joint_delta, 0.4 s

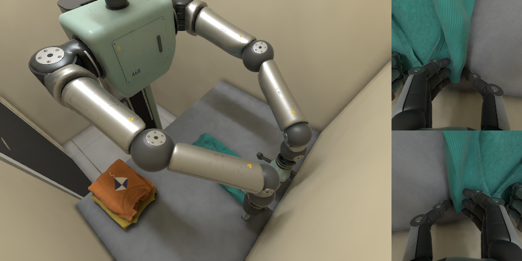R joints 83 3 -107 42 -65 9 45, 680 -54 20, 8 10 -99, 3 99 10, 22, tips 0 -22 145, 23 20 147, 0 18 147, -23 18 147. L joints 84 5 -112 43 -64 14 40, 685 91 20, 7 -10 -99, 3 99 -9, 23, tips 0 22 145, 23 -21 147, 0 -19 147, -23 -19 146. Torso joints 747. Base. Camera 633 -310 785, -39 42 -82, 75 66 -2

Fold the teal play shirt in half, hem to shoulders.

R496494499490504503498485t500508500i500494500m500491499r500491499 L497494499493501501500485t500492500i500507500m500509499r500508500 B500500500
